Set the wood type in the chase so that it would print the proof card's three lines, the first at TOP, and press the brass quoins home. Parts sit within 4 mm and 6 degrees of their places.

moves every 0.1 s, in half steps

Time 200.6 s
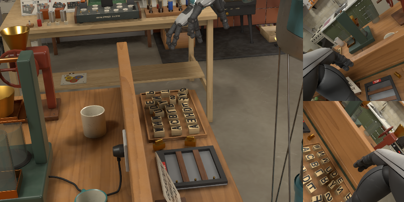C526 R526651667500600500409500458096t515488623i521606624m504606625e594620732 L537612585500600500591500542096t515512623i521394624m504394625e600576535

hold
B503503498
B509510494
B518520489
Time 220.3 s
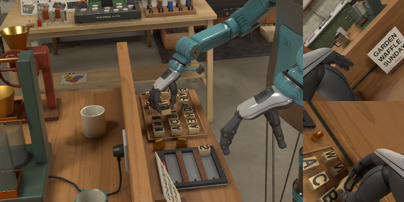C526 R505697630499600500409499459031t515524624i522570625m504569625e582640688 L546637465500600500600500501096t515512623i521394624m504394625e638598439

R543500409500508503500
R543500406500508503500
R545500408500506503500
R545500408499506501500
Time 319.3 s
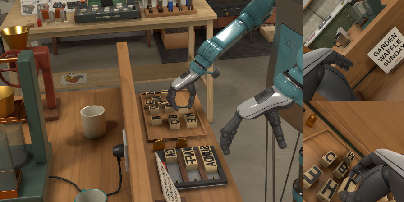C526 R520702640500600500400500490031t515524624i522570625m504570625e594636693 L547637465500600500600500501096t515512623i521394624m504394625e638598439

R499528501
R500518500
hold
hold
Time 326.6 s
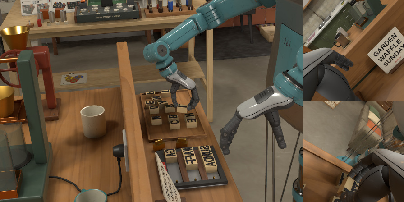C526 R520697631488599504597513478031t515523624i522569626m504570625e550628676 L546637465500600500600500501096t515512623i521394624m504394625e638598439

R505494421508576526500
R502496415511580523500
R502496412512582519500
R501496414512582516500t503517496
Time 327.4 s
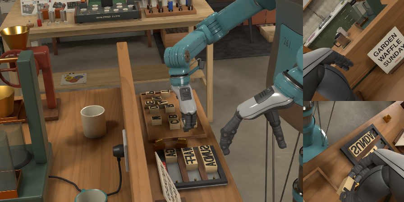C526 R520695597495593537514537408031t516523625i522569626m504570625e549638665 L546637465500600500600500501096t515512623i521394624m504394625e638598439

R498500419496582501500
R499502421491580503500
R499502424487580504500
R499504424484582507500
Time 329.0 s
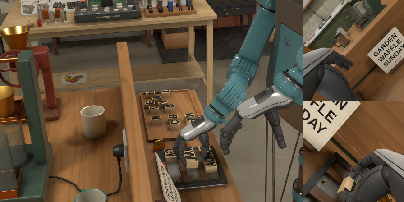C526 R521699550493600499401493492031t515523624i522569626m504570626e569663623 L546637465500600500600500501096t515512623i521394624m504394625e638598439

R504510502503504506500e500500500
R507518502503506511500
R507522502
R506520500
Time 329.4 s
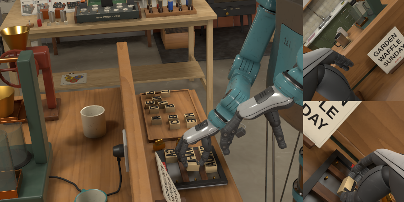C526 R522703551488599500401488494031t515523624i522569626m504570626e571663623 L546637465500600500600500501096t515512623i521394624m504394625e638598439

R503512500
R503504500500500497500
R499502499500500489500
R494506500502500482500
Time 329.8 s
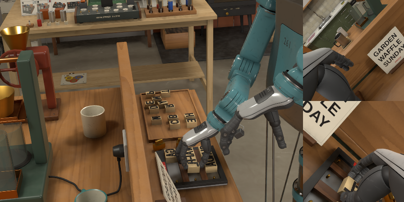C526 R521704551493600501400493494031t515524624i522569626m504570626e571663623 L546637465500600500600500501096t515512623i521394624m504394625e638598439

R494512503502500482500
R494514506
Rt503517496
R500504503501500499500
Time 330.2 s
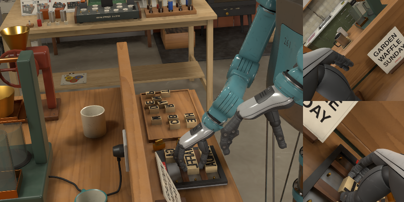C526 R521706551500600501400500494031t515523624i522569626m504570626e569662622 L547637465500600500600500501096t515512623i521394624m504394625e638598439

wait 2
Rt501509498i500494499m500497499
Rt500501500i500500501m500500501
Rt500499500i500501500m500501500
Rt500499500i500502500m500502500
Rt500498500i500503500m500502500
Rt500498500i500503500m500503500
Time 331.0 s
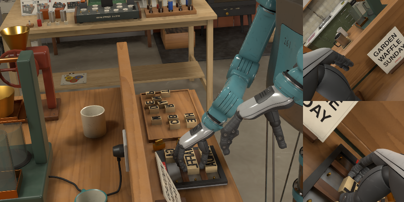C526 R521706551500600501400500494035t515521625i522570626m504572626e569662622 L546637465500600500600500501096t515512623i521394624m504394625e638598439

Rt500497500i500505500m500504500
Rt500498500i500505500
Ri500505500m500503500
hold
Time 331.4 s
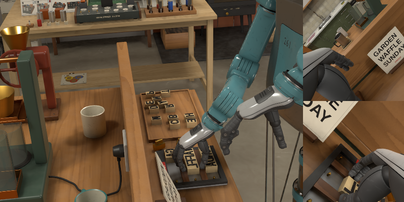C526 R521706551500600502400500494041t515519625i522574625m504576626e569662622 L546637465500600500600500501096t515512623i521394624m504394625e638598439

R500502500i500503500
R500498500
R501486501t500498500
R501466499i500499500m500499500
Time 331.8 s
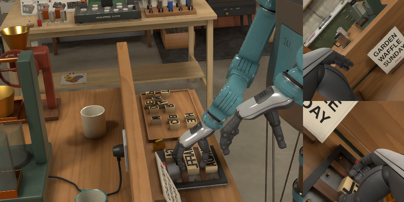C526 R521705551500600502400500494043t515519625i522577625m504576626e569662622 L546637465500600500600500501096t515512623i521394624m504394625e638598439

R500464500t500499500
R500480500t500501500
Ri499499500m500499500
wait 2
Rt500505500i500495500m500494500
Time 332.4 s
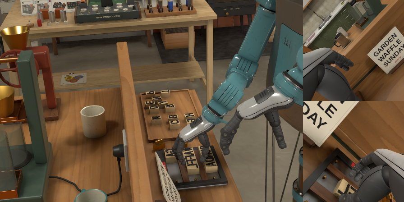C526 R521700551500600502400500494041t515519625i521575625m504575626e569662621 L546637465500600500600500501096t515512623i521394624m504394625e638598439

hold
Rt500505500i500495500m500494500
Rt500505500i500495500m500494500
Rt500505500i500495500m500494500
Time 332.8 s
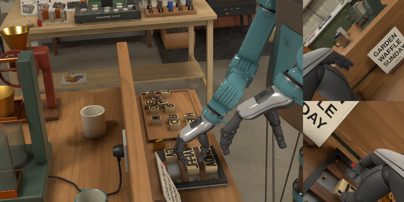C526 R521700551500600502400500494030t515524625i521569625m504568626e569662621 L546637465500600500600500501096t515512623i521394624m504394625e638598439

Rt500505500i500495500m500494500
Rt500505500i500495500m500494500
Rt500505500i500495500m500494500
Rt500505500i500494500m500494500
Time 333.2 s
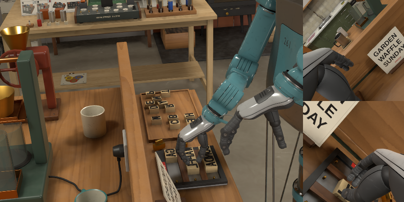C526 R521700551500600502400500494015t516531625i521562626m504560626e569662621 L546637465500600500600500501096t515512623i521394624m504394625e638598439

Rt500505500i500494500m500494500
Rt499505500i500494500m500494500
Rt499506500i500494500m500495500
Rt500506499i500494499m500496499
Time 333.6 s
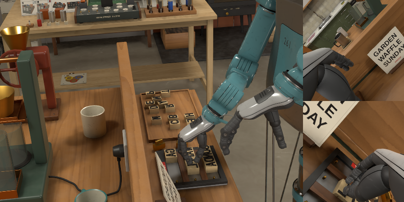C526 R521700551500600502400500494004t515536625i521556626m504553626e569662621 L546637465500600500600500501096t515512623i521394624m504394625e638598439

Rt500506499m500498499
R498498513t500503499m500498499
R496494534t501507498i500495499m500497499
R495496549497500500500t501512496i499492497m500496498
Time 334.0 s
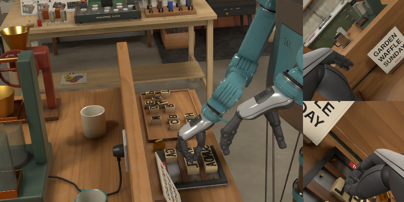C526 R521700554500600502400500494000t515541624i521552625m504549625e569662624 L546637465500600500600500501096t515512623i521394624m504394625e638598439

R494502555t501505498i500496498m500499499e500502555
R497508544t500502499i500498499
R498514521
R500516506
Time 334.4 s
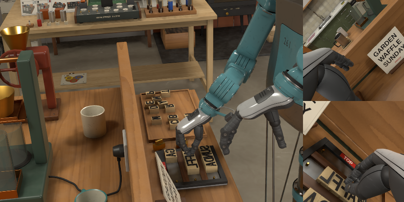C526 R520701563500600500400500494000t515541624i521552625m504549624e569663633 L546637465500600500600500501096t515512623i521394624m504394625e638598439

R500514500
R500510500
R499506499
R500506500t501505499i499496499
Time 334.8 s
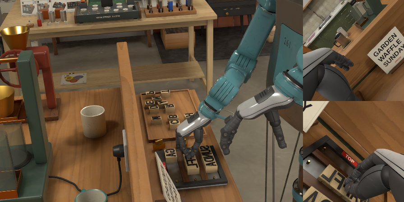C526 R520703563500600500400500494000t515541624i521551625m504549624e570663633 L547637465500600500600500501096t515512623i521394624m504394625e638598439

Rt502511496i499492497m500497499
R500500500t502515494i499490496m501496498
R500490500
R500484500t502513495
hold
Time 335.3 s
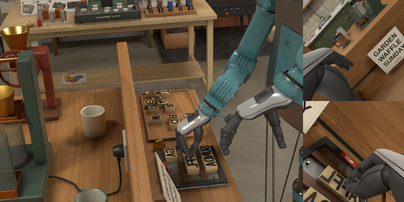C526 R520701563500600500400500494000t515543623i521550625m505548624e570663633 L546637465500600500600500501096t515512623i521394624m504394625e638598439

hold
R500500500
hold
R500498503
R498486516500492497500t502505498i499497498m499502500
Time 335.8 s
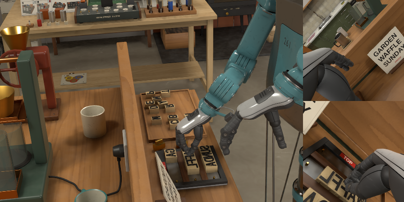C526 R520700563500600501400500493000t515543623i521550625m505549624e569663633 L546637465500600500600500501096t515512623i521394624m504394625e638598439

R495478535502482493500t501492500i501510501m499509501
R490482559502472487500t500482501i501516501m499521503
R488492578503462483500t500482501i501516501m500516501
R488496589506454483500i499510500m500510500e473458605
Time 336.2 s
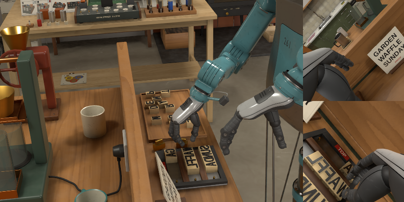C526 R519697577509599504405510470025t515527624i522566626m504567626e566659647 L546637465500600500600500501096t515512623i521394624m504394625e638598439

R488494594505450485500t500496500
R488494597506450486500
R488496597506450489500
R488498597504450493500
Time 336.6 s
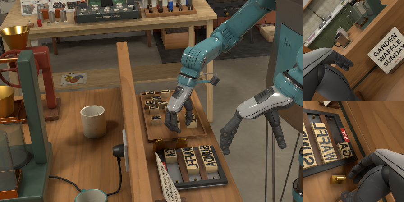C526 R516696598514598513423519439029t515525624i521569626m504568626e563647668 L546637465500600500600500501096t515512623i521394624m504394625e638598439

R486498599503450494500
R490500600500448497500
R490500600497448500500
R490502600494450500500
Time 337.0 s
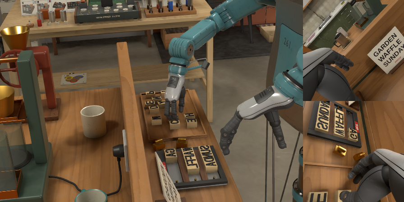C526 R514696617510598517448520417029t515525624i521569626m504568626e564632685 L546637465500600500600500501096t515512623i521394624m504394625e638598439

R490502600491450503500
R492504602487448504500
R492504602486448502500
R489508596484452501500
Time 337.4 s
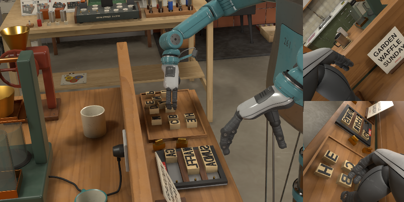C526 R512697638503599511481512402029t515525624i521569626m504568626e568621693 L546637465500600500600500501096t515512623i521394624m504394625e638598439

R491514586484456501500
R494518566484466501500
R496516545489476500500
R498510524494486500500
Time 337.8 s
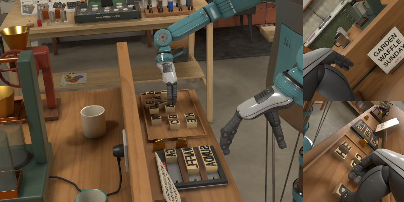C526 R510700653500600500508500400029t515525624i521569626m504568626e568624692 L546637465500600500600500501096t515512623i521394624m504394625e638598439

R498504507500494500500
hold
hold
hold
